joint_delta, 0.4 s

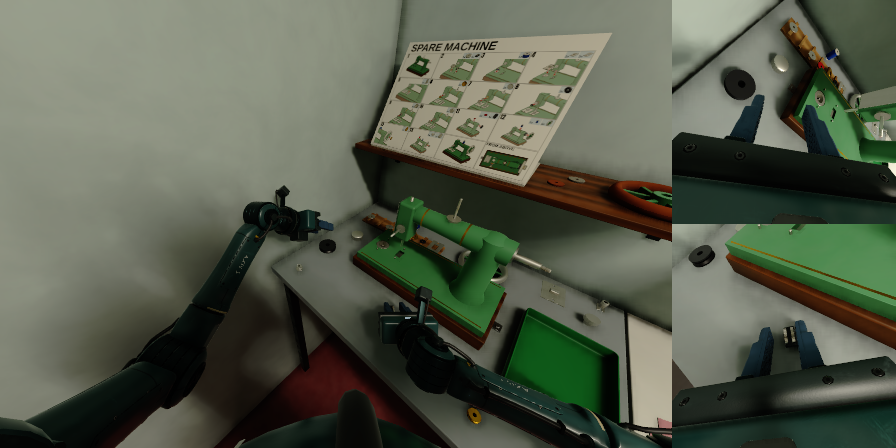R joints 26 39 -66 122 -14 -73 -108, 453 -116 845, 83 6 -56, 8 -100 0, 28. L joints 37 11 -19 86 -139 68 14, 634 85 946, 60 -54 -59, -30 -84 46, 47. Torso joints 402. Base. Head 4 36. Camera 116 6 1345, 80 6 -59, 7 -100 0

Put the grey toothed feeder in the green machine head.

R498493499462496526510500 B500500500
